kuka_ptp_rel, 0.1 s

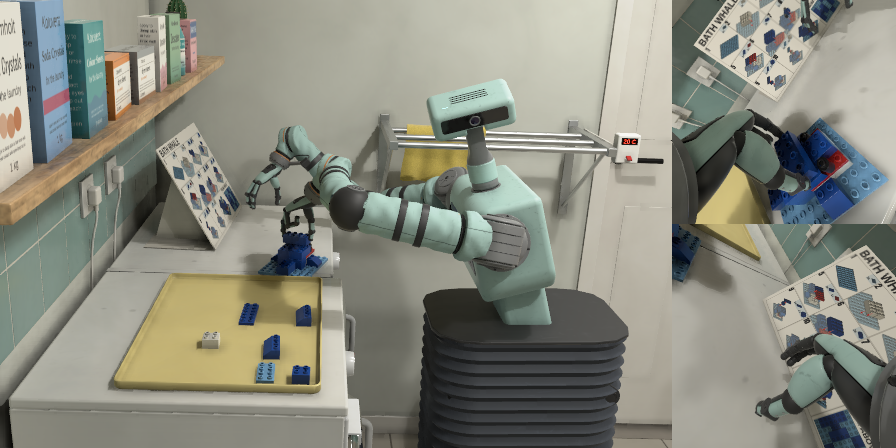R joints 65 48 17 72 99 -129 16, 640 -415 926, -1 0 -100, 86 51 -1, 64, tips 13 1 104, 18 78 105, 3 78 105. L joints 116 26 -74 90 94 -94 102, 539 -125 929, 0 0 -100, -95 33 0, 40, tips 12 -3 104, 13 -73 105, 6 -38 53. Torso joints 125. Base. Camera 497 1696 1527, -3 -95 -30, -100 2 4

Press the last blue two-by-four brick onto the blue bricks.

R: GRIP(64.3)
L: PTP_REL {A1 0.12, A2 -0.12, A3 -0.22, A4 -0.02, A5 0.09, A6 -0.25, A7 0.71}
L: GRIP(24.7)
